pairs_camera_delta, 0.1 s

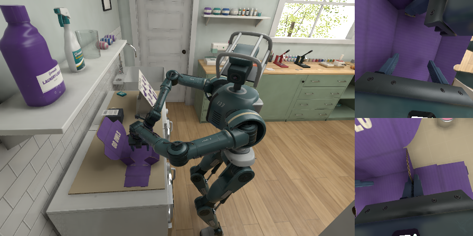R -261 131 1190, -59 70 40, -8 -54 84, 3. L -222 187 1090, -6 65 76, 100 -1 9, 76. Base. Camera 1671, 4 -83 -55

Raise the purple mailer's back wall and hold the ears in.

R: position x=+3 y=+5 z=+3 rotation rx=+0.0 ry=+0.6 rz=-0.9 grip=+1 | L: position x=+6 y=-29 z=-30 rotation rx=-2.5 ry=-0.5 rz=+0.5 | base forward=+0 left=+0 turn_left=+0.0
